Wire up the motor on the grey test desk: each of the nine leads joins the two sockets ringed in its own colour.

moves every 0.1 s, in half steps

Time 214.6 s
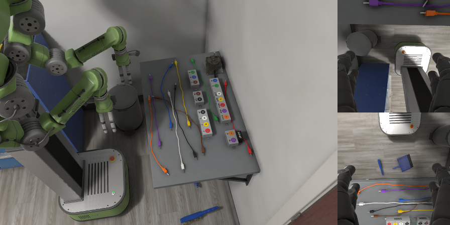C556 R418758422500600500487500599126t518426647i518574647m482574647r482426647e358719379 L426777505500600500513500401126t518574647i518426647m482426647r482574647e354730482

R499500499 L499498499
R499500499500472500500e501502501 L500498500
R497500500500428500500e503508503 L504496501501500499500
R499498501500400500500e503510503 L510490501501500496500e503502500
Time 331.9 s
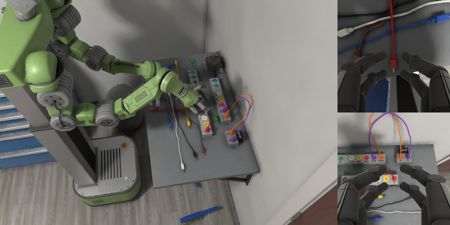C556 R522748425561579508513500401021t518481647i518519647m482519647r482481647e420740414 L466795465500600500488500401025t518520647i518480647m482480647r482520647e395741497

hold
L497524500499496499500
L497550500499492499500
L496552502500494500500
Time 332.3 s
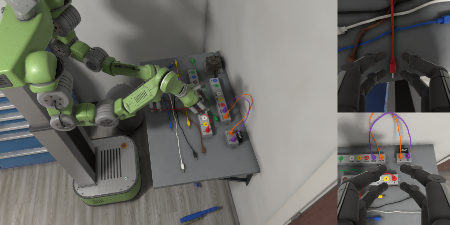C556 R522748425561579508513500401021t518481647i518519647m482519647r482481647e420740414 L465802465500600500491500400025t518520647i518480647m482480647r482520647e395743497

L499538501t500497500i500503500m500503500r500497500
L497528500t500497499i500505498m500505498r500495498
L497520500t500492498i500512496m500512496r500488496
L497510500t500499500i500502500m500502500r500498500
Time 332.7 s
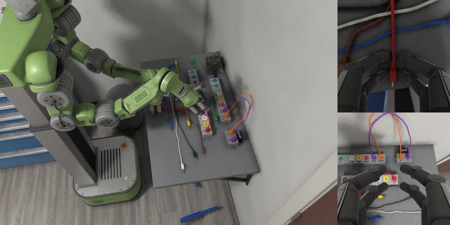C556 R522748425561579508513500401021t518481647i518519647m482519647r482481647e420740414 L465808465500600500492500400012t518515645i518487644m482487645r482513645e395746497

Lt500496499i500506499m500506499r500494499
Lt500503501i500495502m500496502r500504502
Lt500498501i500502501
hold
Lt500496501i500503501
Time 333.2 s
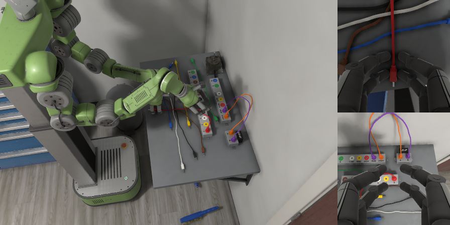C556 R522748425561579508513500401021t518481647i518519647m482519647r482481647e420740414 L466808465500600500492500400011t518514646i518487646m482485646r482515646e395746497

Lt500496500i500504500
Lt500495500i500505500
Lt500495500i500505500r500501500
Lt500495500i500505500
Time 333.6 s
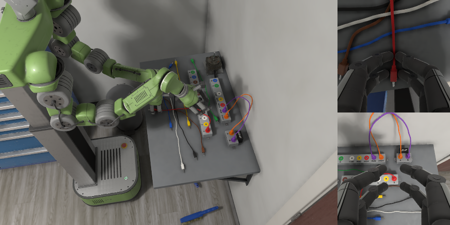C556 R522748425561579508513500401021t518481647i518519647m482519647r482481647e420740414 L466808465500600500492500400001t518509647i518492647m482484646r482516646e395746497

Lt500495500i500505500
Lt500494500i500506500
Lt500493499i500507499
Lt500496498i500505498m500502499r500498499
